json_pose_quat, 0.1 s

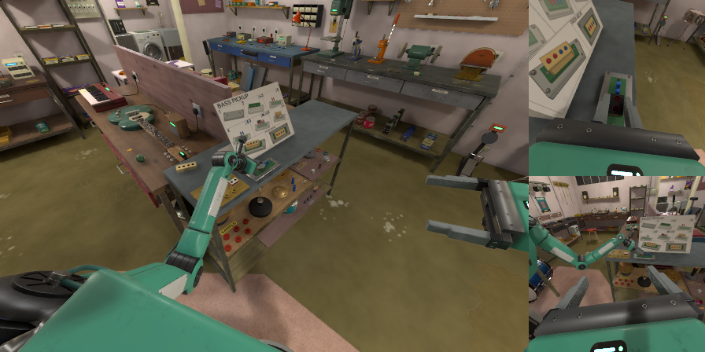R 474 -198 1156, 17 95 -26, 98 -15 10, 110. L 760 280 900, 76 -34 -56, -41 -91 0, 26. Base. Camera 133 28 1446, 69 25 -67, 34 -94 0
{"right": {"position": [0.474, -0.198, 1.156], "rotation": [0.365, -0.583, -0.539, -0.485], "gripper": 0.110}, "left": {"position": [0.760, 0.280, 0.900], "rotation": [0.099, 0.862, -0.185, 0.461], "gripper": 0.026}, "base": [0.000, 0.000, 0.000]}

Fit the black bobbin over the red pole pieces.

{"right": {"rotation": [0.365, -0.583, -0.539, -0.486]}, "left": {"position": [0.759, 0.280, 0.896], "gripper": 0.022}}
